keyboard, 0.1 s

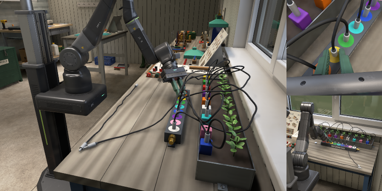R 169 365 882, 30 71 -64, -90 0 -43, 19. Base. Camera 1278, 0 39 92, 100 1 0

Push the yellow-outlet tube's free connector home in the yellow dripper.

> a1 r2 w1 z7
